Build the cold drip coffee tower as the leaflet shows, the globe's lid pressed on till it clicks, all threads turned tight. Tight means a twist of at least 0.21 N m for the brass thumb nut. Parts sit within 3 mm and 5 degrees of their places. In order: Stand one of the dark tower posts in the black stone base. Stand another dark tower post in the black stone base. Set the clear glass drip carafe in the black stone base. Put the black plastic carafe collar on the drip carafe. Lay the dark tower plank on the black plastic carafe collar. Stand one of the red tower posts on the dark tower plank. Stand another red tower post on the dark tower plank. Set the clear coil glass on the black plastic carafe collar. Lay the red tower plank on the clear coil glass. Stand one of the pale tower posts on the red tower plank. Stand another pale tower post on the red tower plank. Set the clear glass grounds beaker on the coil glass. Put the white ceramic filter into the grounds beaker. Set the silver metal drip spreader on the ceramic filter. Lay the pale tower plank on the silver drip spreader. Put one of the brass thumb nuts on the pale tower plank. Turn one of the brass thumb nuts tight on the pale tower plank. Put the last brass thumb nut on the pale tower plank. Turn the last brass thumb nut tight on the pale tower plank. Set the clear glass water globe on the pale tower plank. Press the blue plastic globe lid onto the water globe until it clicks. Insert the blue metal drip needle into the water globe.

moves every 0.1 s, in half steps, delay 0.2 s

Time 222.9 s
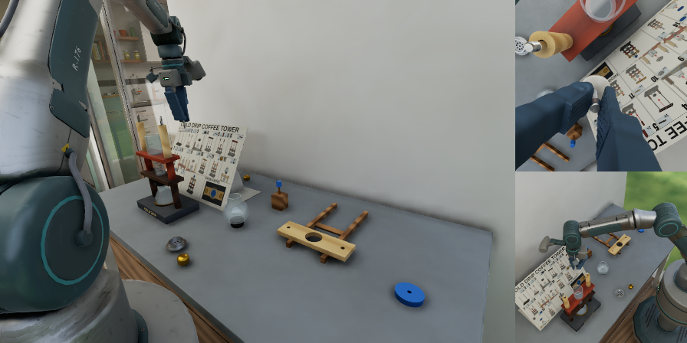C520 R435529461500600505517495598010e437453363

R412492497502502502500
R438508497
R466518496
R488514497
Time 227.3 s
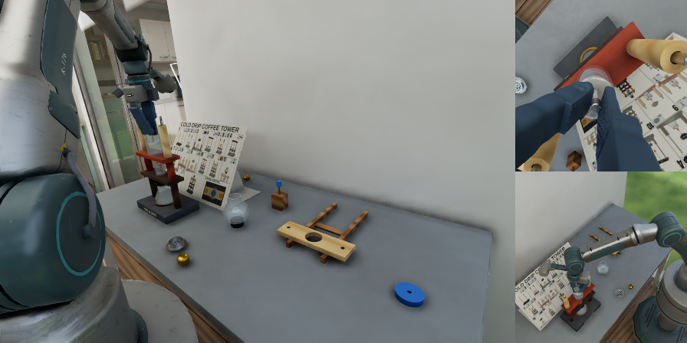C520 R410539460499600506519495598010e427455364

R502464498
R502466498
R500468496
R500478496
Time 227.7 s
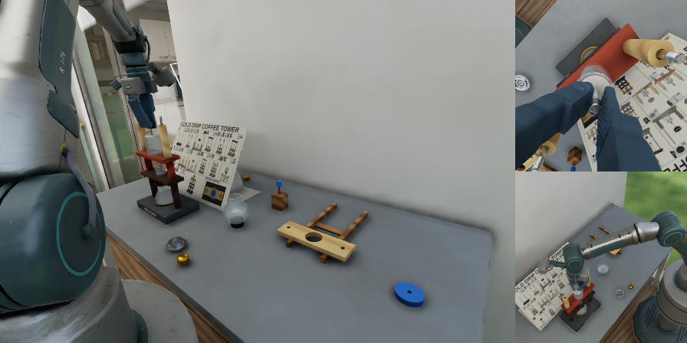C520 R410533460499600506519495598010e427455363

hold
hold
hold
R500500498
R500504498
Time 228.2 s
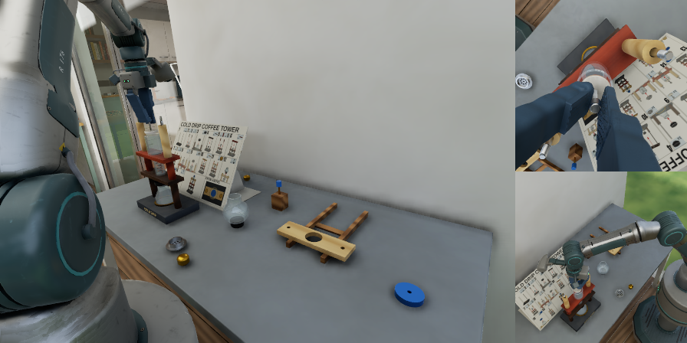C520 R410530460499600506519495598010e427454363

R502508498
R502508498
R502510496
R500510496
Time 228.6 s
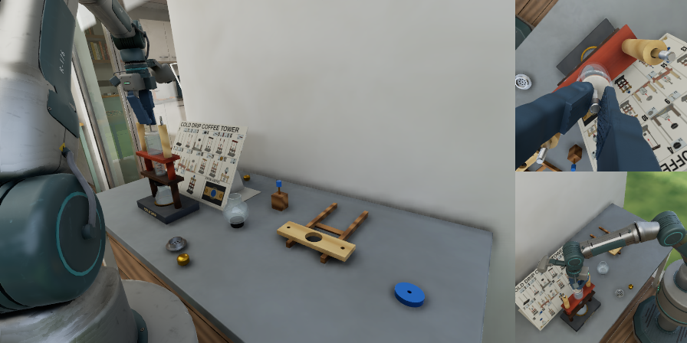C520 R410531460499600506519494598010e427454363

R500510496500500502500
R500508498
R502508498
R500508498
